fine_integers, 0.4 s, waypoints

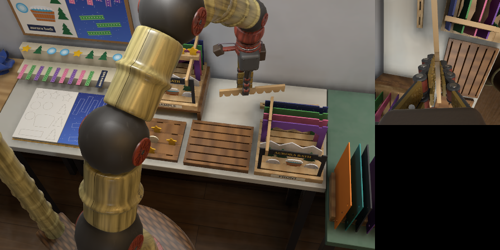R 633 156 171, 1 1 -100, -67 -74 -1, 7. Base. Camera -62 -368 1172, 39 45 -81, 70 -71 -6
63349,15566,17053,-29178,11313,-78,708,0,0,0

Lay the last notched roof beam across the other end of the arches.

64355,6851,21457,-31021,4478,21,29,21,14,0
